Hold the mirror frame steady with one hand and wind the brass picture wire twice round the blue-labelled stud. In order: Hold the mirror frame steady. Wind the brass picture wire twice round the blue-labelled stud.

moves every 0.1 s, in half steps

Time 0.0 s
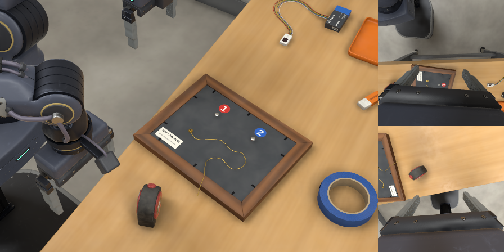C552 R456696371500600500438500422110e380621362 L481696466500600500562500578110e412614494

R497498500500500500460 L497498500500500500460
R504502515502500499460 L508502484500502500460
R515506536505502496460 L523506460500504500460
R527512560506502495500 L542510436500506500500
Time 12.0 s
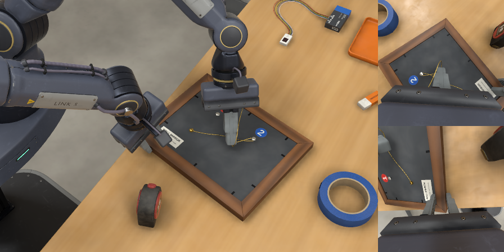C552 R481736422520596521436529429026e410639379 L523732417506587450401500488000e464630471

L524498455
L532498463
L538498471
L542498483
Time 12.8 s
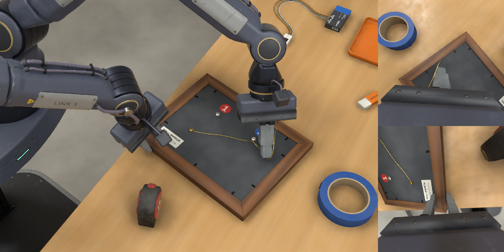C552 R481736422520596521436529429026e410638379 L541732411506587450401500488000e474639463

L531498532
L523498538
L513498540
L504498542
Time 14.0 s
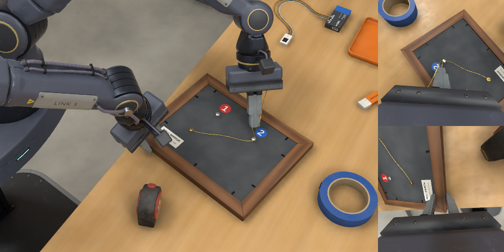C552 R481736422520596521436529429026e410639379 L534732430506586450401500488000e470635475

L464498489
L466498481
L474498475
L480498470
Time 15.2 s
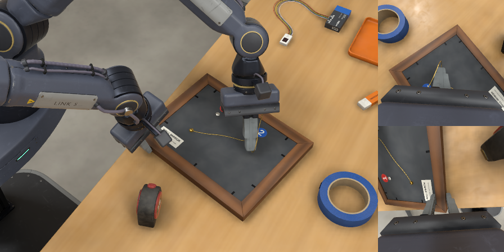C552 R481736422520596521436529429026e410639380 L533732415506587451401500488000e470635468

L525498496
L526498501
L522500506
L521500512
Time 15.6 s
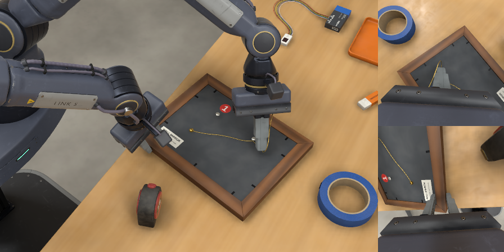C552 R481736422520596521436529429026e410639380 L538732416506587451401500488000e472638466

L519500516
L514500515
L507498510
L502498506
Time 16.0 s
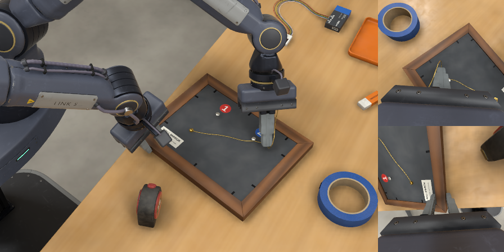C552 R481736422520596521436529429026e410639379 L541733418506587450401500488000e474640467

hold
L500498500
hold
L499498498500500500514
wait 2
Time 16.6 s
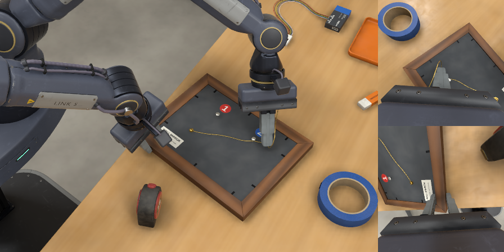C552 R481736422520596521436529429026e410639380 L541733419505587450401500488004e474640467

hold
R497506502502502499516 L497496502
R497502502 L496478511502500499500
R497498502 L494456522504500499500
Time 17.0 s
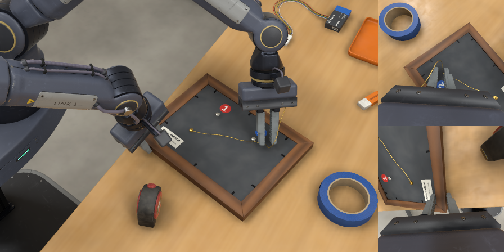C552 R481736422520596521435529429035e410638380 L541731420506587451401500488014e473639468

R497492500 L493436530506500501500
R497488500502500499508 L492422533508500501516
R497476500e496496491 L493416530508500501500
R494458499e488488491 L493418528508500501526
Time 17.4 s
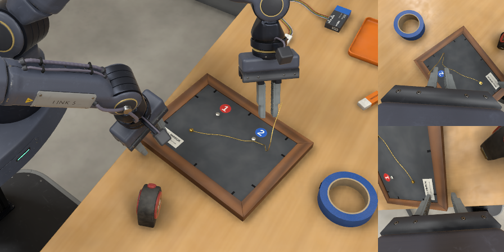C552 R481734422520595522436530430050e409637379 L540715426506589455401500488021e466632470

R489440498e477476492 L493430520508500501500
R484426499e471470494 L494446512507500502500
R479422498e465468494 L496468505
R473426500e462468493
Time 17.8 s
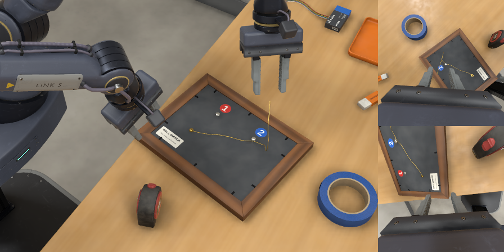C552 R478718422520595522435530430050e402631377 L540703430505591459401500488040e463628470

R472438499
R474452499
R484476502
R493492500
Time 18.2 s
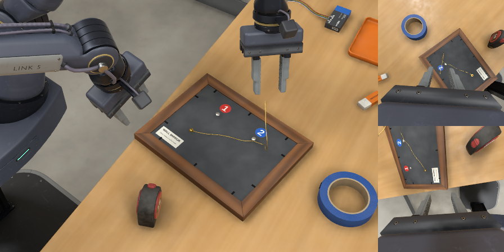C552 R474708422520595522435530430050e396626376 L540703430505591460401500488040e463629470

hold
hold
hold
hold
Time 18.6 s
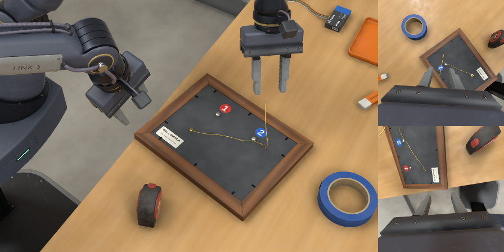C552 R474708422520595522435530430050e395626376 L540704430504591460401500488040e463629470

hold
hold
hold
hold
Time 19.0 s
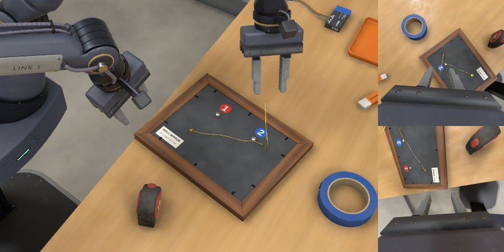C552 R474708422520595522435530430050e396626376 L540704430505591459401500488040e463629470

hold
hold
hold
hold
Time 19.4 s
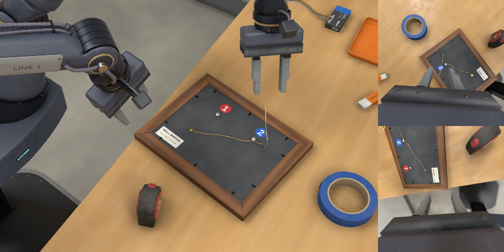C552 R474708422520595522435530430050e396626376 L540704430505591459401500488040e463629470

done
